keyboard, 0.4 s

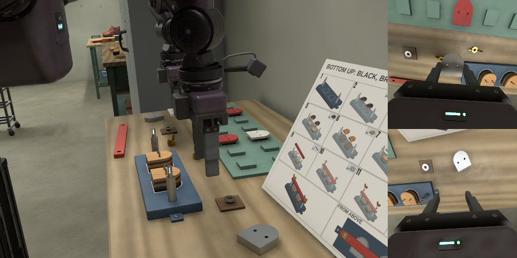R 3 249 591, 0 100 1, 22 1 -97, 64. L -63 277 1029, 1 100 1, 21 1 -98, 53. Base. Camera 398, -2 31 95, 100 7 0

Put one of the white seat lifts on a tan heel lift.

R> d4 f1 s8 L> a32 f1 s108 x10
